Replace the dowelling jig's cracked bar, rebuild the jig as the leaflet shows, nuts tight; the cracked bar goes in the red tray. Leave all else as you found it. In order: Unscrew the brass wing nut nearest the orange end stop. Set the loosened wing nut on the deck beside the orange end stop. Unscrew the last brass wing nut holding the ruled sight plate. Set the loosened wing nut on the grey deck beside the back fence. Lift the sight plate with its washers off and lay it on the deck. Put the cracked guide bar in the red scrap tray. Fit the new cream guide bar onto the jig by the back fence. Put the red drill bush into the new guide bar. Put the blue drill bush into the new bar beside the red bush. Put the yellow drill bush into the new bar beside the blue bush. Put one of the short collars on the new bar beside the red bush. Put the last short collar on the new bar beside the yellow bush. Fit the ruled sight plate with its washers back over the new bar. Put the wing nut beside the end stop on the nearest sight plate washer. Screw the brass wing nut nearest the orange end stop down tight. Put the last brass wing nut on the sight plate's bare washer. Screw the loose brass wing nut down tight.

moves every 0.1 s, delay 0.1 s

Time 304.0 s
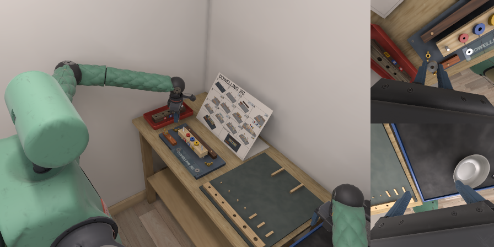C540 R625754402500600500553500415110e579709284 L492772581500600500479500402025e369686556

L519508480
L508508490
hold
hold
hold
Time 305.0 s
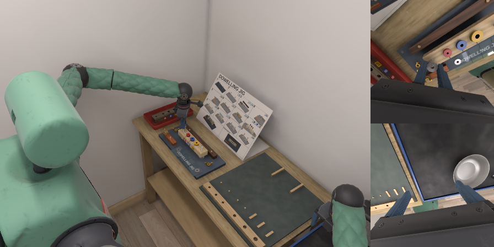C540 R625754402500600500553500415110e579709283 L500775574500600500479500402025e377690557

L499504499e511502501
L500503499
L500503499
L500504498
L499504498
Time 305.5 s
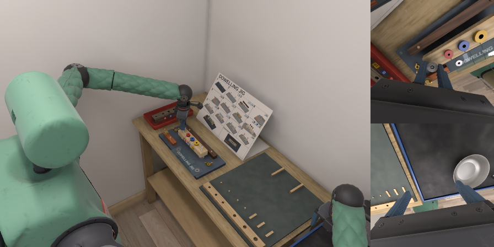C540 R625754402500600500553500415110e579709283 L499779574500600500479500402025e377690557

L499504499
L499504499
L500504499
L500504498
L499503498
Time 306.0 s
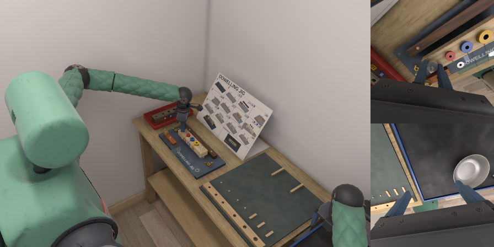C540 R625754402500600500553500415110e579709283 L499782574500600500479500402025e378691557

L499501499
L500499499500500500513
hold
hold
hold
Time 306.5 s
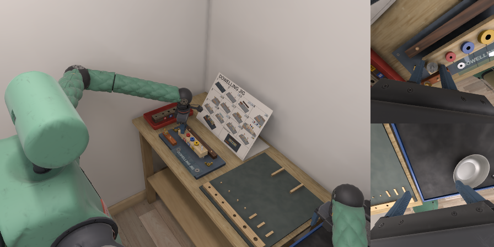C540 R625754402500600500553500415110e579709283 L499783574500600500479500402038e378692557

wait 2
L499482500
L499468503
L498469515
L497481528
L497494543
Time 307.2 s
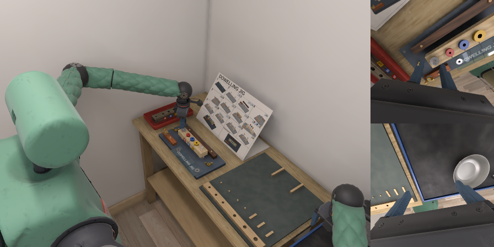C540 R625754401500600500553500415110e579709283 L499773578500600500479500402038e376689557

L497503555500500500503e520504501
L496510559e525506501
L496510561501500500504e530507501
L495511559
L495510559
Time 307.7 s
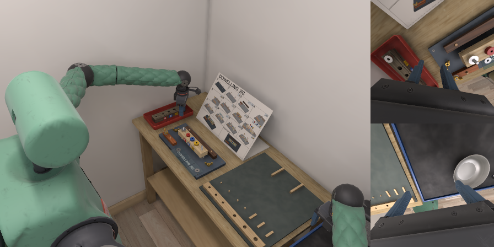C540 R625754402500600500553500415110e579709283 L498777608500600499479499402042e385690557

L495511559
L495512555
L496514543501500500503
L497515527
L498509512
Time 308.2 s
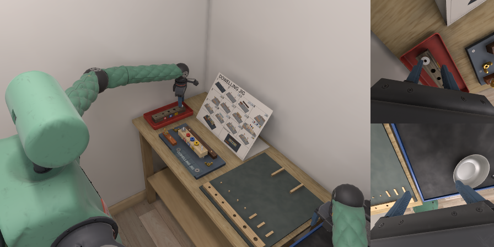C540 R625754402500600500553500415110e579709283 L496784636500600499479499402045e402696556

hold
hold
hold
L500505498500500500494
L501512498500500500493
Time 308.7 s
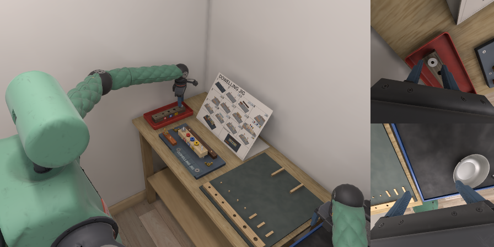C540 R625754401500600500553500415110e579709283 L495786638500600500479500402045e403697556

L501513498
L500508498
L500503498e517503496
hold
L499497498
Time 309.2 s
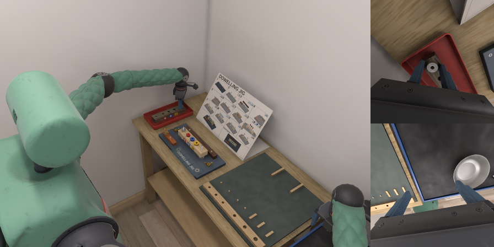C540 R625754402500600500553500415110e579709283 L496792637500600500479500402038e405699555

hold
L500498499500500500477
hold
hold
hold
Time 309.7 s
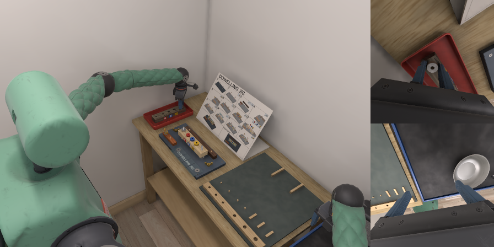C540 R625754402500600500553500415110e579709283 L496792637500600500479500402025e405699555

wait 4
L499497498
hold
hold
hold
L501484493
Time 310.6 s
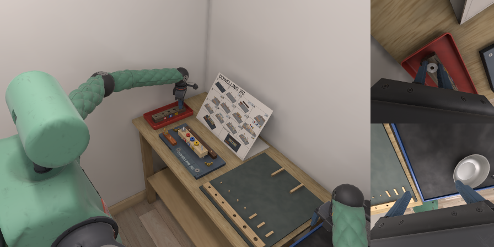C540 R625754402500600500553500415110e579709283 L495792637500600500479500402025e405699555

L503471485
L508468468
L512474450
L515478440500500500500e487493502
L517480438e493494501
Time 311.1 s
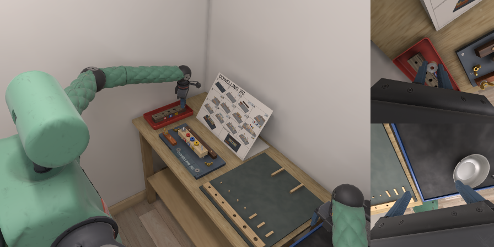C540 R625754401500600500553500415110e578709283 L500780622500600501479501402025e395694557

L518481436e498496501
L518482436e500498500
L517486436e505501500
L517490436e511502500
L517495435
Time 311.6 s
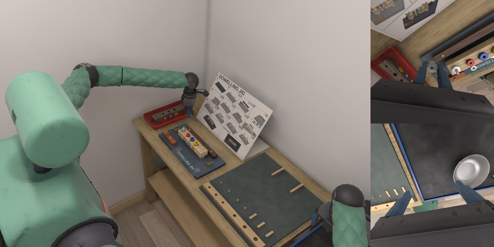C540 R625754402500600500553500415110e579709283 L510771586500600501479501402025e387689558

L517498435
L518500435
L518500436
L518500436e526509498
L516501439e527507498
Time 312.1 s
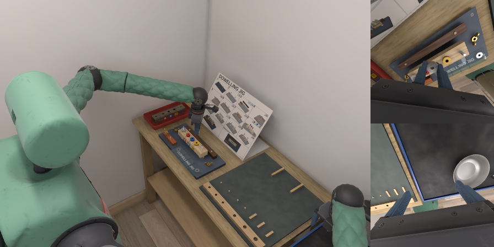C540 R625754402500600500553500415110e579709283 L518772555500600500479500402025e392692557

L512504455e524510497
L507508469
L503506486
L500502496
hold
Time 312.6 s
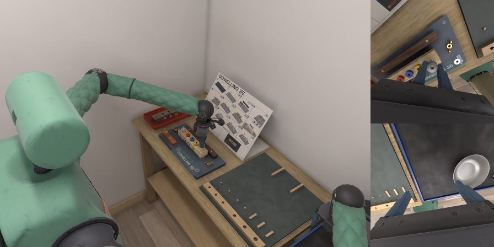C540 R625754401500600500553500415110e579709283 L523775538500600500479500402025e399696556

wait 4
L499499500
hold
L499499500
hold
hold
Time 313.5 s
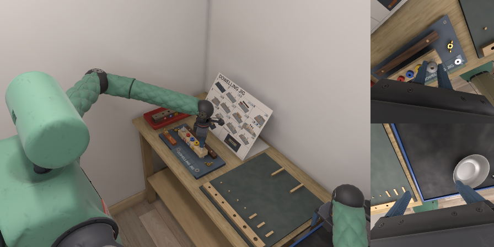C540 R625754401500600500553500415110e579709283 L523775538500600500479500402025e399696556

L500499499
L500500499
L500502499
L499503499
L499504499
L499504499
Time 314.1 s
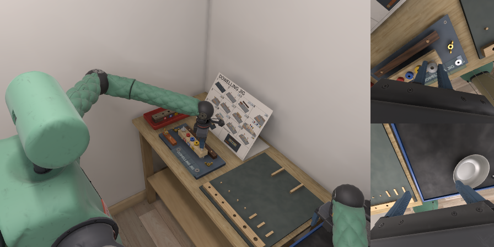C540 R625754401500600500553500415110e579709283 L523777538500600500479500402025e399697556

L500504499
L500504499
L499504499
L499504499
L499504499
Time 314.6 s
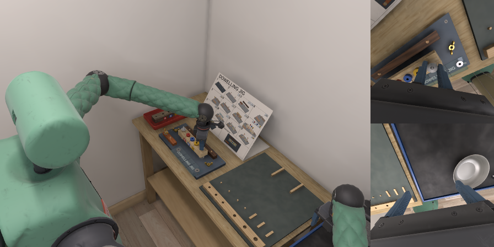C540 R625754401500600500553500415110e579709283 L523780538500600500479500402025e400698556

L500504499
L500504499
L499504499
L499503499
L499501500500500500513
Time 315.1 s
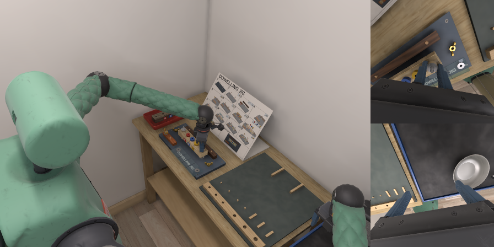C540 R625754401500600500553500415110e579709283 L523783538500600500479500402025e400699555

hold
hold
hold
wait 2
L499485499
L497472498500502500510
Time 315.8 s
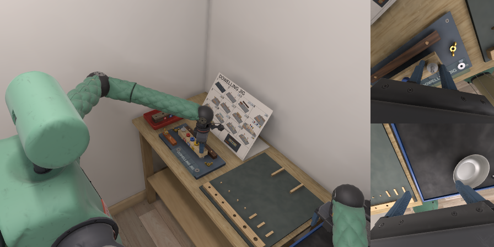C540 R625754401500600500553500415110e579709283 L523781538500600500479500402038e400699556

L489470497500511500500e497488503
L479476495500521500522e488485504
L471484494500528500500
L468492493500532500512
L467498493500534500500
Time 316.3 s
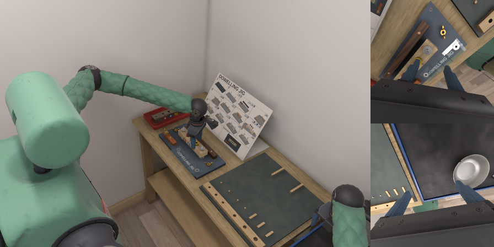C540 R625754401500600500553500415110e579709283 L514771536500600500448500415070e392692557

L469503493500531500504
L476509495500524500500
L485514496500515500500
L493510497500507501500
L498503498
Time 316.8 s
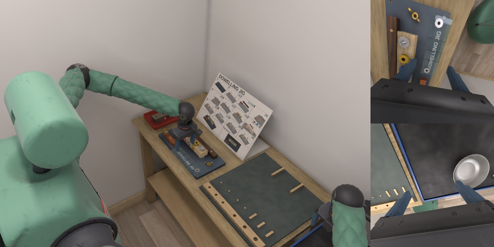C540 R625754401500600500553500415110e579709284 L501776534500600500417500445076e380691557

L500498499500500500500
hold
hold
hold
L500498499
L500498498
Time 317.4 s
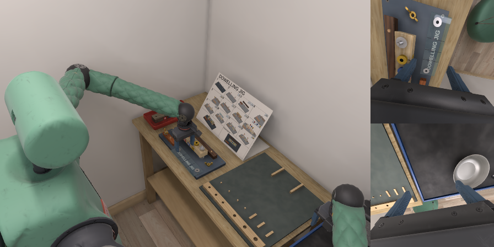C540 R625754402500600500553500415110e579709284 L501776534500600500417500445076e380690557

hold
hold
hold
L503503494
L506510489500500500497
L505520491
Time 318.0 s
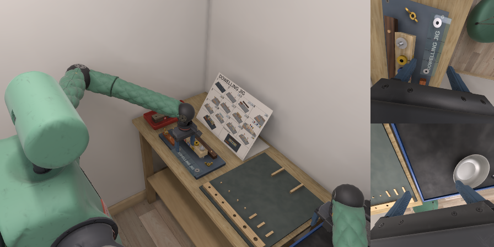C540 R625754401500600500553500415110e579709284 L502776533500600500417500445076e381691557

L502527497e514510499
L499532499500500500497
L499530499
L498526499
L499517499
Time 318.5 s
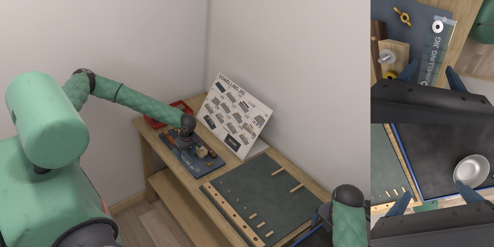C540 R625754402500600500553500415110e579709284 L503793531499600500417499445070e386697556

L499508499
L500502499
hold
L500498500500500499484
L500498500
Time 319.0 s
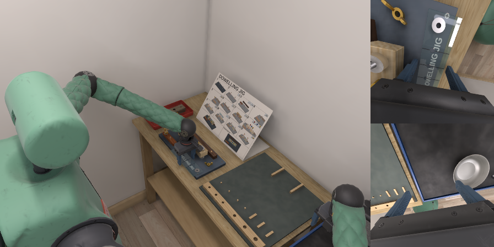C540 R625754401500600500553500415110e579709283 L503796531500600500417500445070e386699556

hold
hold
hold
hold
L499489499
L499479499
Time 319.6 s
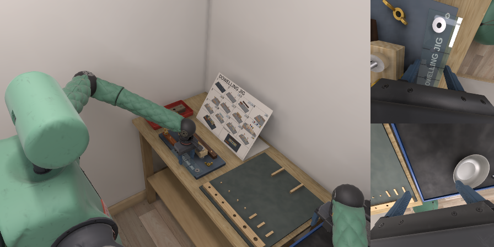C540 R625754402500600500553500415110e579710284 L503795531500600500417500445059e386698556

L499472499
L499471499
L499471499
L500472499
L500472500
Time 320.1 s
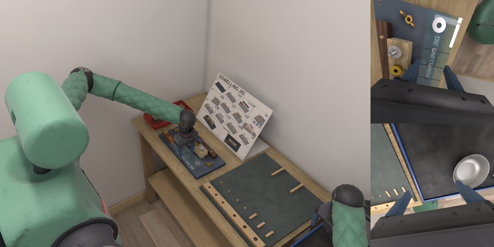C540 R625754401500600500553500415110e579709283 L503782531501600500417500445059e383694557

L500473503e506490502
L502477509
L504481515
L504489518
L504495518
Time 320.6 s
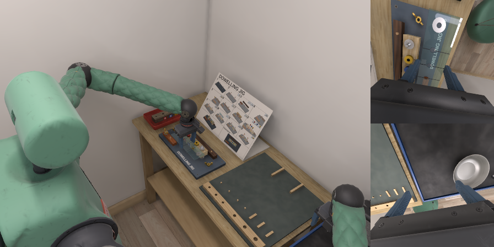C540 R625754401500600500553500415110e579709284 L505771536500600500417500445059e382689557

L504498517
L504498517
L504498516501500500500
L504499516
L504499516
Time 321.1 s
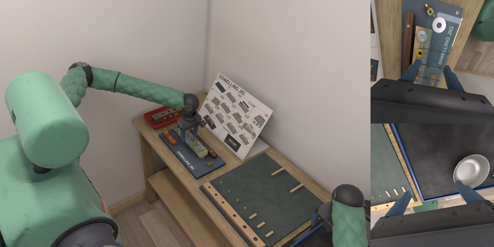C540 R625754402500600500553500415110e579709283 L507771545500600500417500445059e383688558

L504499517
L504500515
L503502514
L502507510
L501510505
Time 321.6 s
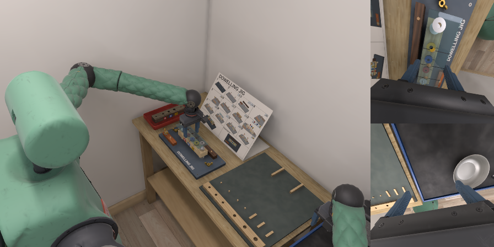C540 R625754402500600500553500415110e579709283 L509772554500600500417500445059e385689558

L500507500
hold
L500498499
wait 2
L499500499
L499501499
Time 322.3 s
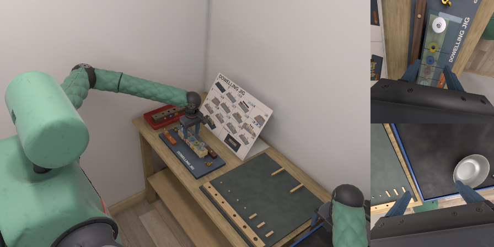C540 R625754402500600500553500415110e579709283 L510775555500600500417500445059e385690557

L499502499
L500503499
L500504499
L499504499
L499504499
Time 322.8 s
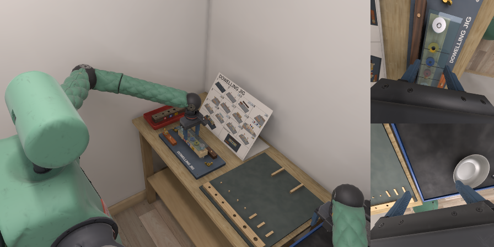C540 R625754402500600500553500415110e579709283 L510777555500600500417500445059e386691557

L499504499
L499504498
L499503498
L500501499
L500499499500500500513
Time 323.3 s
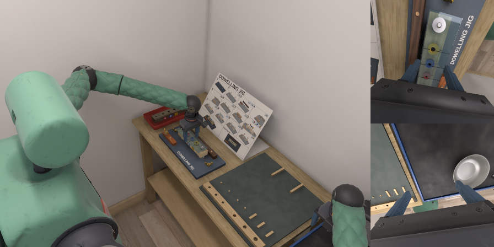C540 R625754402500600500553500415110e579709283 L509780555500600500417500445059e386692557

hold
hold
hold
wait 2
L498485501500498500500e506496501
L496473505500495500490e502490502
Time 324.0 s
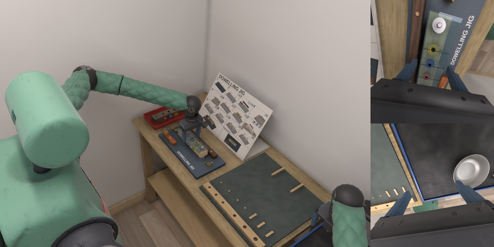C540 R625754402500600500553500415110e579709283 L509780555500600500417500445072e386691557

L489471516500486500500
L482479526500476500482
L476487535500469500500
L475493537500467500490
L475497538500467500500
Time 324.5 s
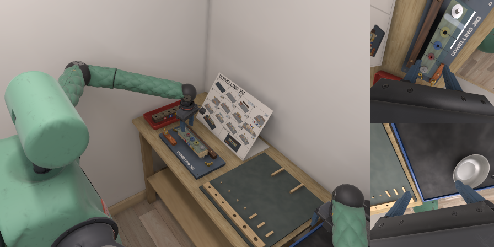C540 R625754401500600500553500415110e579709283 L503770566500600500439500421053e378687557

L476500537500467500492
L478506534500469500500e497499500
L480515529500473500500
L487526519501483500500
L494533507501493500500
